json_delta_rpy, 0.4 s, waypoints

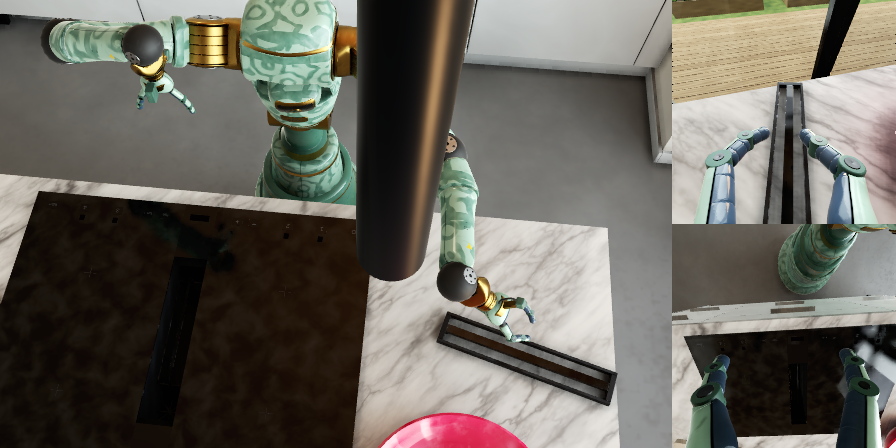R 241 -201 252, 0 0 -100, 0 100 0, 83, tips 0 -50 96, 0 49 97. L 554 485 126, 18 79 -58, 96 -26 -6, 23, tips 0 17 97, 0 -16 96. Camera 1041 230 1397, -46 -7 -89, -11 99 -2

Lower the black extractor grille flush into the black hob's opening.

{"right": {"position": {"x": -1.6, "y": 0.3, "z": -64.7}, "rotation": {"roll": 0.0, "pitch": -0.1, "yaw": 0.1}}, "left": {"position": {"x": -1.1, "y": 0.3, "z": -63.6}, "rotation": {"roll": 0.0, "pitch": 0.1, "yaw": 0.0}, "thumb": {"thumb_x": 0.0, "thumb_y": 0.1, "thumb_z": 0.0}, "index": {"index_x": 0.0, "index_y": -0.3, "index_z": 0.1}}}
